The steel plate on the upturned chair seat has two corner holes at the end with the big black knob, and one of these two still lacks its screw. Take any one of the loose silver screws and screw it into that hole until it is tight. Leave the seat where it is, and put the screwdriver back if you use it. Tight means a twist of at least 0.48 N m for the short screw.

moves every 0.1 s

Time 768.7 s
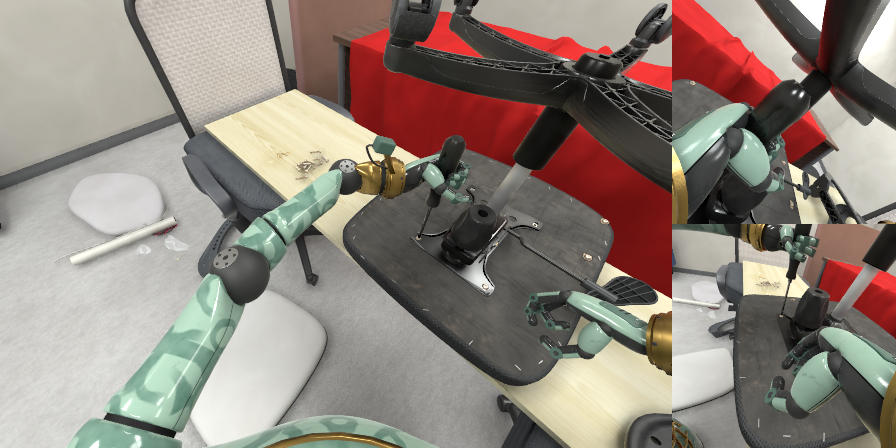C551 R570601281449586492485501599005t515527590i515552592m505536562e599595217 L554573327582501443444490418000t492473596i517470562m506472561e471578290

hold
hold
hold
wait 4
Li500502505m500501508
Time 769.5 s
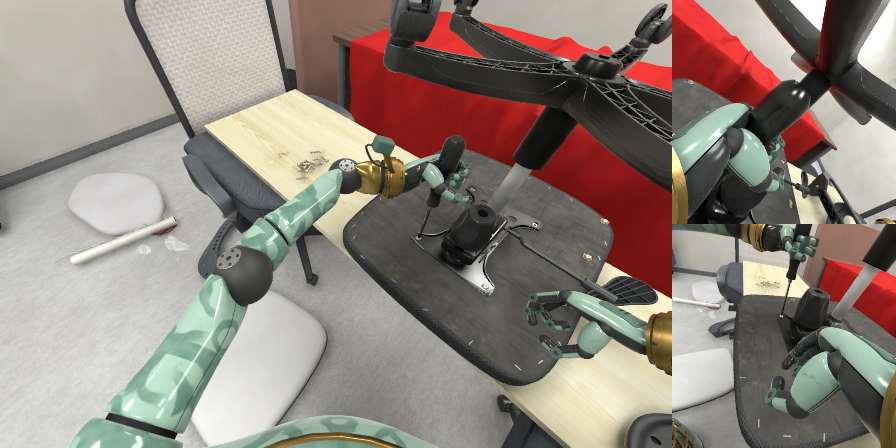C551 R570601281449586492485501599005t515527590i515552592m505536562e599595217 L554573327582501442443490419000t492473596i517470563m506472561e472578290

Lm500499510
Li500501506m500497512
Li500501506m500497510
Li500500506m500502504
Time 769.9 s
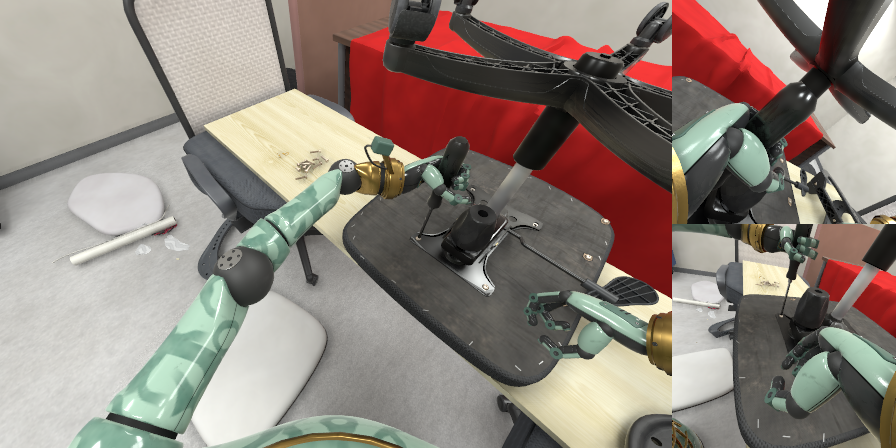C551 R570601281449586492485501599005t515527590i515552592m505536562e599595217 L554574326581500441441490420000t492473596i517472571m506471574e472578289

Li500501503m500503499
Li500501500m499502496
Lm499500497
hold
Li500501499
Lm500499500
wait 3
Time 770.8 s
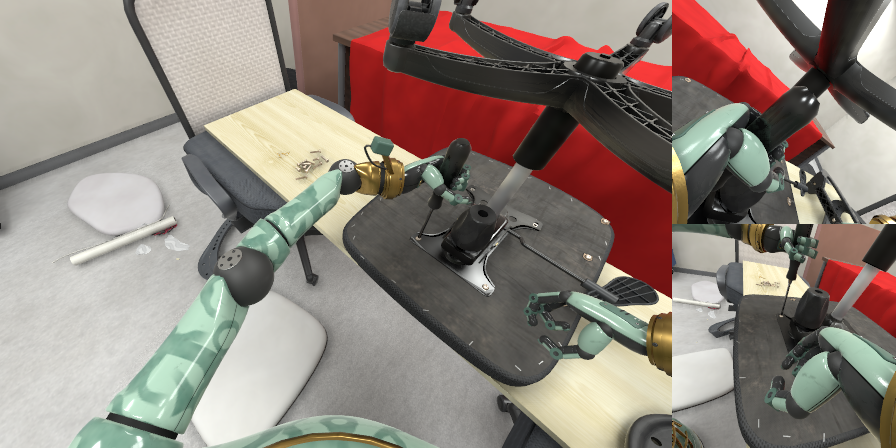C551 R570601281449586492485501599005t515527590i515552592m505536562e599595217 L554574326581500441441490420000t492473596i517474571m505472571e472578289

L497500497
L497500496
hold
hold
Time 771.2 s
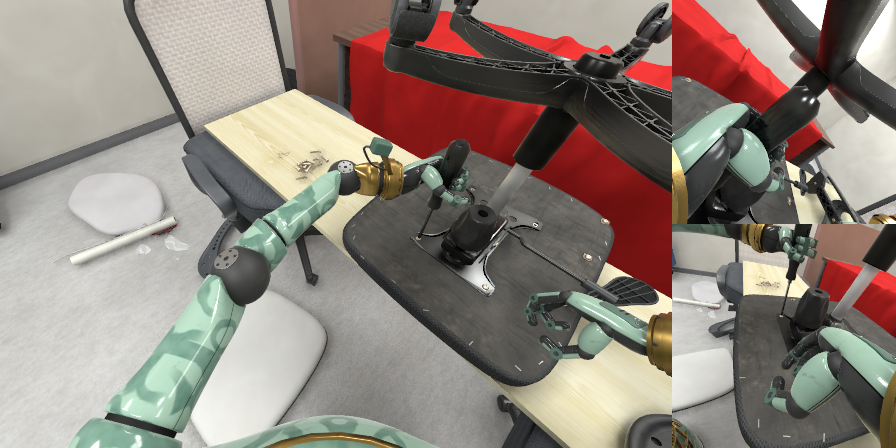C551 R570601281449586492485501599005t515527590i515552592m505536562e599595217 L554574326581500441441490420000t492473596i517474571m505472571e470578290

hold
Li499499494m500501490
hold
Li500499494m500500491
Li500498494m500499491
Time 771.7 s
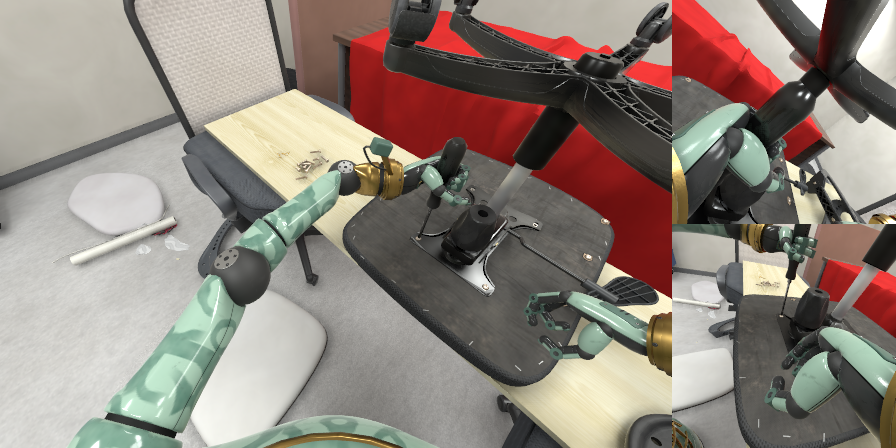C551 R570601281449586492485501599005t515527590i515552592m505536562e599595217 L554574326581500441441490420000t492473596i516473566m505473564e470578290

Li501498494m499499491
Li501498494m499500490
Li501498494m499500490
Li500499494m500500490
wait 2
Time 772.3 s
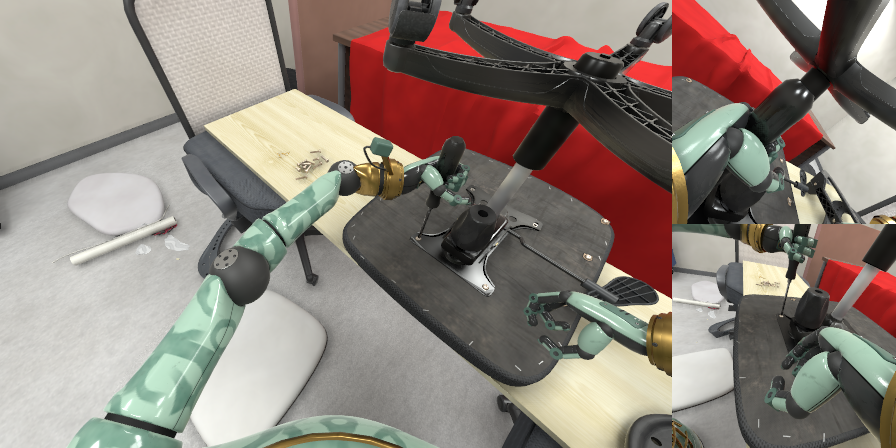C551 R570601281449586492485501599005t515527590i515552592m505536562e599595217 L554574326581500442442490419000t492473596i516472562m504473561e470578290

L499499498500498500500
L499499498500496500500
L498497498500497500500
L498496498500498500500
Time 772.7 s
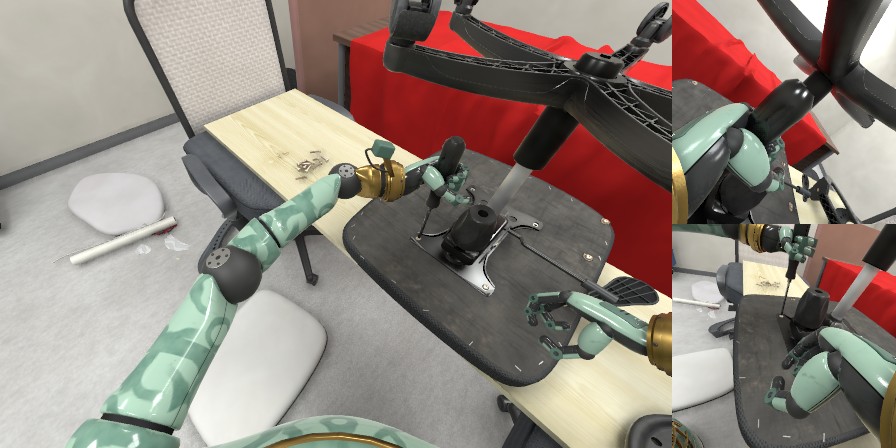C551 R570601281449586492485501599005t515527590i515552592m505536562e599595217 L554574326584500445445490417000t492473596i516472561m504474560e467579290

L498493497
L498490496501500500500
hold
hold
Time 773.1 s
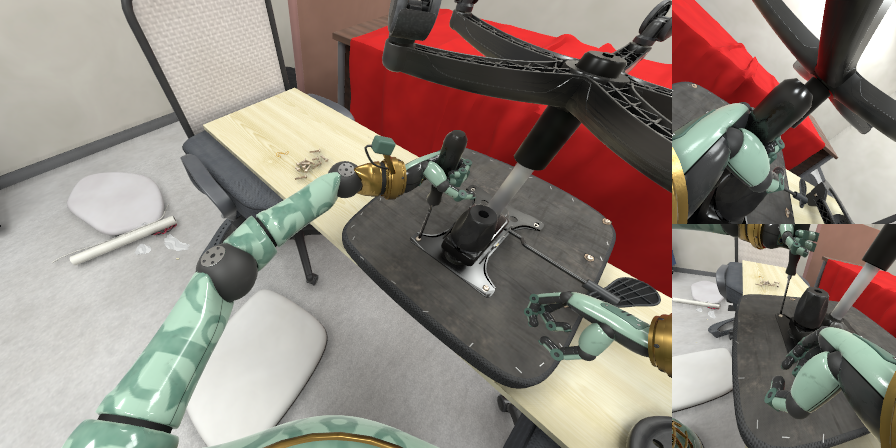C552 R570601280449586492485501599005t515527590i515552592m505536562e599595215 L554571326585497447447490416000t492473596i516473561m504474559e466577289

L498500497501500502500
L499501499
hold
hold
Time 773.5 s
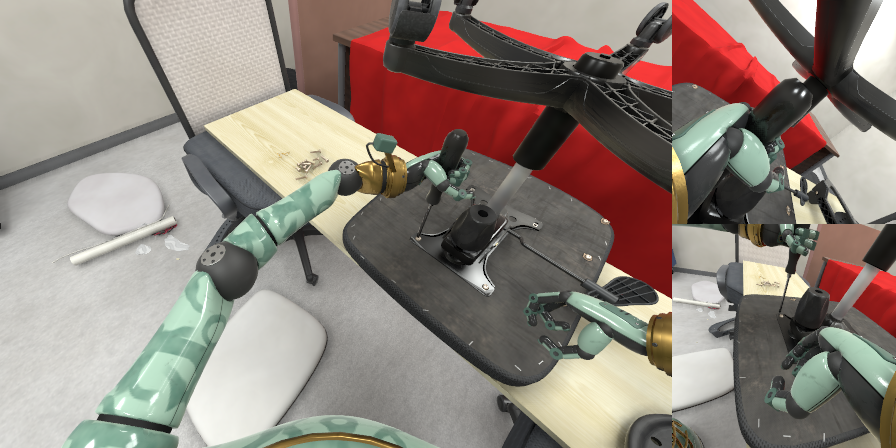C551 R570601281449586492485501599005t515527590i515552592m505536562e599595217 L554571326585500447447490416000t492473596i516473560m504475558e466577291

hold
hold
L497501494503501503500
L496502490506502506500
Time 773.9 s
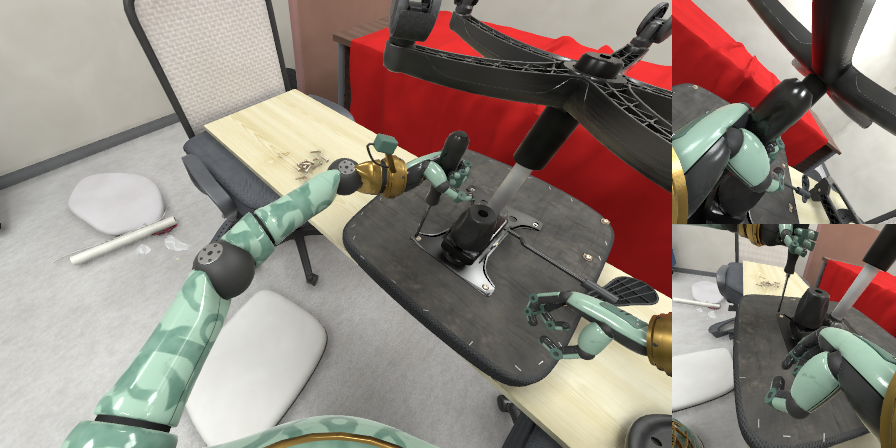C551 R570601281449586492485501599005t515527590i515552592m505536562e599595217 L554571326584502446447491416000t492473596i516473560m504475558e466577291

L495503487509503509500
L495504483511504511500
L495506482511505512500
L495508483511505512500
